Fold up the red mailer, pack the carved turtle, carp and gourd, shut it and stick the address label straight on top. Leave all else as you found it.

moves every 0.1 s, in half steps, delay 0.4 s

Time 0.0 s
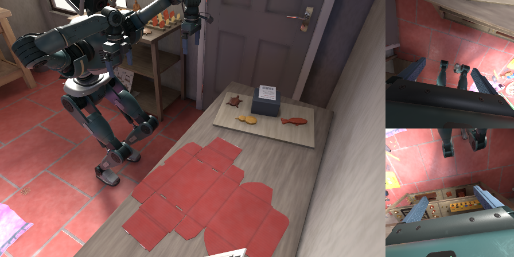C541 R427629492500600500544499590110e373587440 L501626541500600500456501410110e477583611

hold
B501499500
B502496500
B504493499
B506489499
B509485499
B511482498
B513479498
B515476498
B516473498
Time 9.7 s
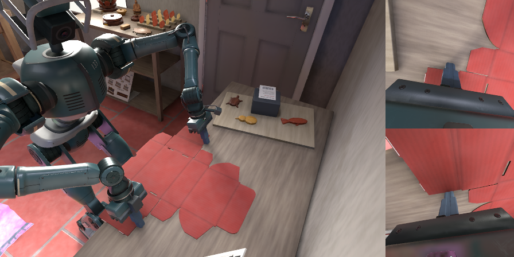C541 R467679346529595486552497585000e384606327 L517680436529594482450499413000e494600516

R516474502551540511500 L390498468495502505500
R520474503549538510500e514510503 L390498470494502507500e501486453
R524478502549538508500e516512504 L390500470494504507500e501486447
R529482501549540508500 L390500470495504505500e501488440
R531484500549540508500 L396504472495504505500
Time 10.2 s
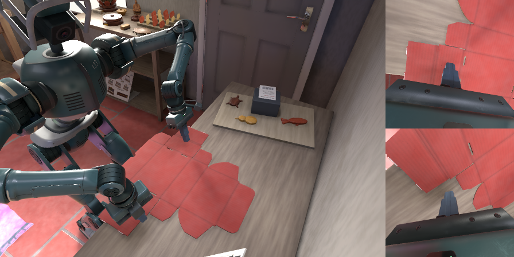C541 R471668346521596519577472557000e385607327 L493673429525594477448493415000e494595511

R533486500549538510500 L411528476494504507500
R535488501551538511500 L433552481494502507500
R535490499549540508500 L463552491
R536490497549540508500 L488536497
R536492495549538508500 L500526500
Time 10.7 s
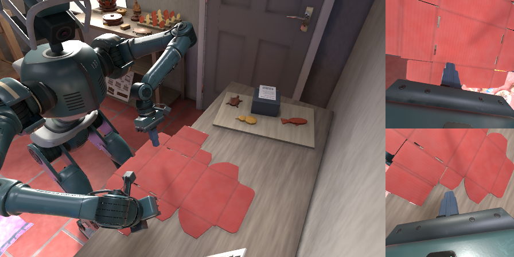C541 R479663346526581552593464510000e390612329 L465675421519594471446486417000e494594494

R536496495549538510500 L502524500
R535502492549540510500 L504522499
R533508490546538507500 L505518497
R534530486538530505500 L502512499
R533546485528520505500
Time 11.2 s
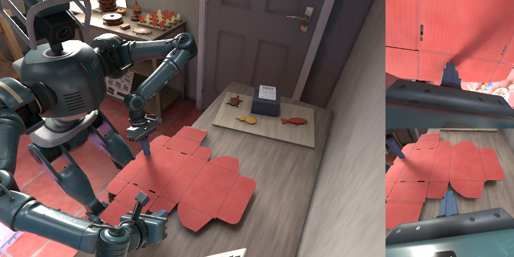C541 R489660345545551573589482457000e394622330 L460685420518594470446484418000e495602488

R521536491514510503500
hold
hold
R500500500
hold
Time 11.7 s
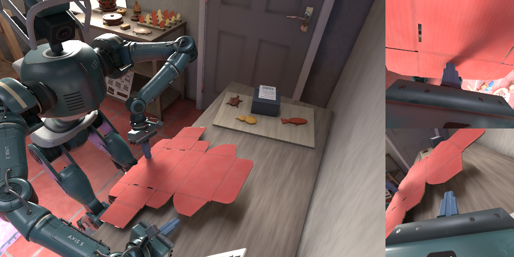C541 R496668342558534574579500438000e399632334 L461687420518594470446484418000e495603488

hold
R516508520
R533518541
R540522553
R539522551 L500498500
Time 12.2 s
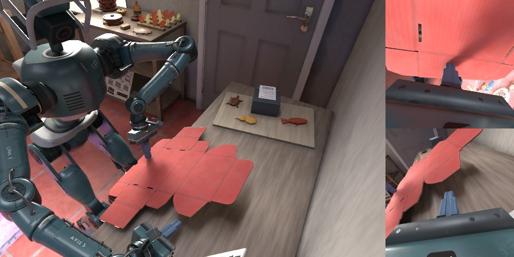C541 R497668342558534574579500438000e399632334 L461687420518594470446484418000e495603488

R537522550 L494486500
R536522546500498500500 L488472497499498498500
R522514528 L497470479495498488500
L513474458489498477500
L520476445486498472500e483482446
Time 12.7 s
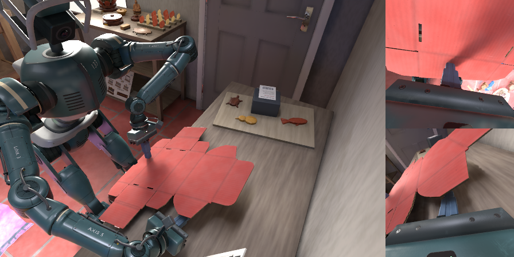C541 R507673356558534574579500438000e406636339 L460685420518594470446484417000e495603488

L522476444486498472500
R500500500 L524474444487498470500
L524476446487498470500
L527484449486498472500
L534496453486498472500
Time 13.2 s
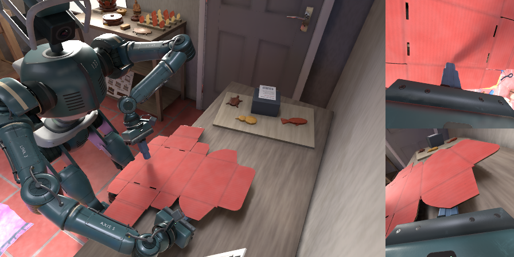C541 R509675358557534574579500439000e409637342 L463679409536585462445487418000e491598477

L539510460486498472500
L540520471488498472500
L527522484492498484500
R500494502502500499500 L510520494
R492464506513500489500e475494483 L502522500
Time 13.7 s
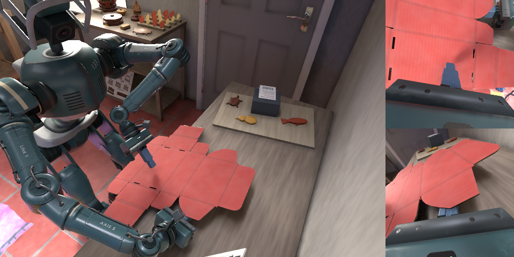C541 R509675358557534574579500439000e409637342 L473677395559566453443493418000e486599465

R481432512523500481500 L501528502502500500500
R467424516526500480500
R457436524523500483500 L497522503
R449452531513500491500
R444460533
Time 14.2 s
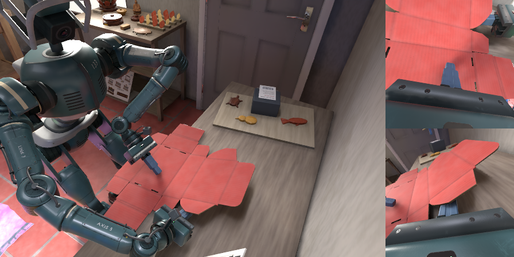C541 R506665360560520577579500439000e404636338 L475679393564559451443493418000e485603462

R444466535
R443470537
R439476538
R437486538e438484484
R436496540e439490489
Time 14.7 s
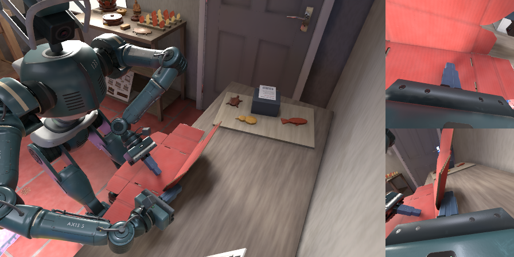C541 R493654367561511578579500438000e385635329 L475679393565558451443493418000e485604461

R436504540e444492492
R437516538
R444522533
R466518520
R493504504
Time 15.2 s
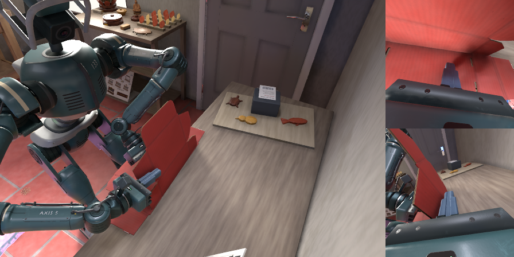C541 R474652378561511578579500439000e368632325 L475679393565558451443493418000e485604461

R531488483
R565478463
R584486451
R587500450
R587518450e586510518
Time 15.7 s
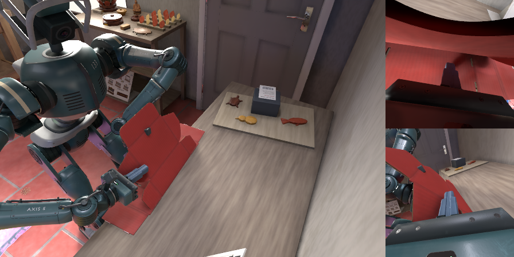C541 R472652379561511579579500439000e364632325 L475679393565558451443493418000e485604461

R582532453e587514524
R577544455e587520532
R570546458
R546532474
hold
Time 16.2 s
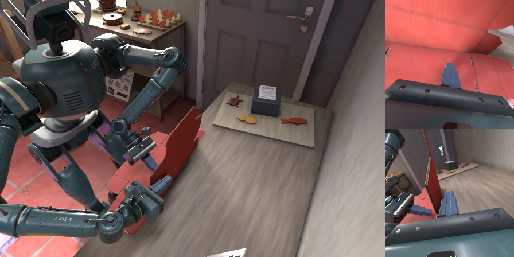C541 R494655366560511579580500440000e385635329 L475679393565558451443493418000e485604461

hold
hold
hold
hold
hold
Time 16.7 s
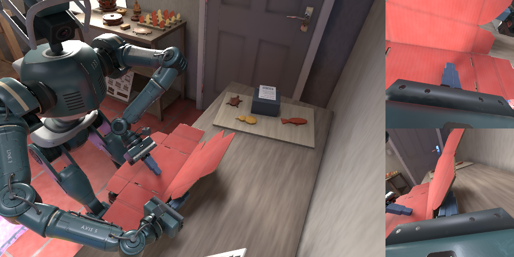C541 R502660362561511579579500439000e397638335 L475679393565558451443493418000e485604461

R502504499
R505504497
hold
R502502499
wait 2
R484508459 L499520506
R465512419 L499518506
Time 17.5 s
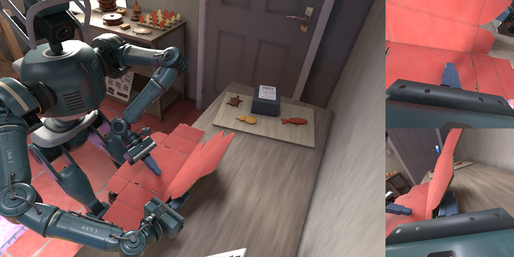C541 R502660362561511579579500439000e397638335 L475679393565558451443493418000e485604461

R450514403
R443514416 L499514504
R425512452 L499504504
R411512494e400494465 L501492504506500510500
R404508528500502502500e381484464 L504494507512500526500
R405506548498502501500 L507500512519500546500
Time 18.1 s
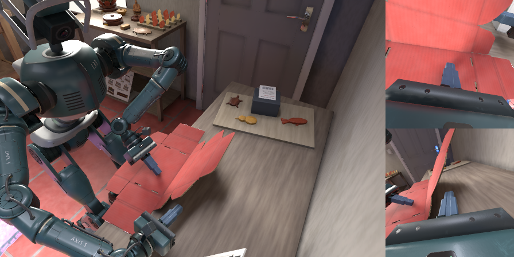C541 R492663344561511579579500439000e394639333 L475679394564559451443493418000e485603462

R410506556 L508504508523498557500
R409506558498500501500 L508502500522498559500
R410504556 L505504495521500557500
R409504558500502502500 L503504497521500557500
R412506556 L496504501523500557500
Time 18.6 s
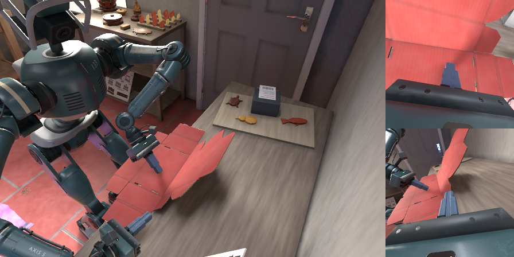C541 R468666350562512577578500437000e364635326 L477679396544581461447488416000e490599472

R409506558498500501500 L489504503521500555500
R410506556498500501500 L491508504512502534500
R410508556 L495512503505500512500
R417514560500500500500 L498514501502500500500
R426528564498500501500 L500516500
